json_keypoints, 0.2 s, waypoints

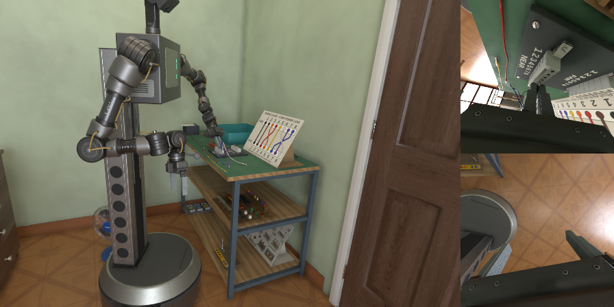R 224 -274 805, 11 -19 -98, 56 -80 22, 110. L 341 342 836, 42 -55 -72, 80 61 0, 5. Base. Camera 459 -1265 1265, -3 96 -28, 100 5 5
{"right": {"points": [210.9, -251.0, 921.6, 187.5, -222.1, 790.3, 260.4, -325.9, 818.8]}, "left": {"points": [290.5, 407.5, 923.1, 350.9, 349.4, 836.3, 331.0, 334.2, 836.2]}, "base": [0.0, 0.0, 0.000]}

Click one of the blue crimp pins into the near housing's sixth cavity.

{"right": {"points": [212.1, -250.0, 921.6, 189.0, -220.9, 790.3, 261.3, -325.1, 818.9]}, "left": {"points": [290.2, 406.5, 921.7, 354.3, 350.9, 835.1, 327.2, 330.3, 835.0]}, "base": [0.5, 0.0, 0.000]}
